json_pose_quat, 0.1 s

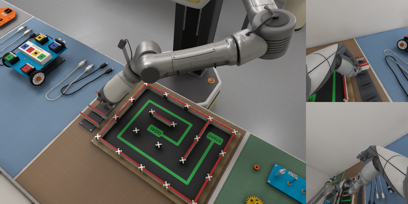R 596 -247 343, 14 97 -19, 98 -17 -10, 104, tips 9 -10 133, 25 112 135, 7 113 135, -11 113 131. L 710 74 75, 0 -48 -88, -100 2 -1, 0, tips 17 -44 134, 18 -59 135, 7 -48 73, -11 -43 65. Base. Camera 996 495 739, -45 -34 -82, -58 82 -2
{"right": {"position": [0.596, -0.247, 0.343], "rotation": [0.441, -0.610, -0.472, -0.460], "gripper": 0.104, "thumb": [0.009, -0.010, 0.133], "index": [0.025, 0.112, 0.135], "middle": [0.007, 0.113, 0.135], "ring": [-0.011, 0.113, 0.131]}, "left": {"position": [0.710, 0.074, 0.075], "rotation": [0.176, 0.678, -0.692, 0.177], "gripper": 0.000, "thumb": [0.017, -0.044, 0.134], "index": [0.018, -0.059, 0.135], "middle": [0.007, -0.048, 0.073], "ring": [-0.011, -0.043, 0.065]}, "base": [0.000, 0.000, 0.000]}

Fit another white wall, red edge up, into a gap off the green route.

{"right": {"position": [0.597, -0.246, 0.343], "rotation": [0.440, -0.610, -0.472, -0.460]}, "left": {"position": [0.714, 0.114, 0.087], "rotation": [0.170, 0.682, -0.690, 0.174], "thumb": [0.021, -0.075, 0.117], "index": [0.024, -0.028, 0.117], "middle": [0.007, -0.048, 0.071], "ring": [-0.011, -0.044, 0.063]}}
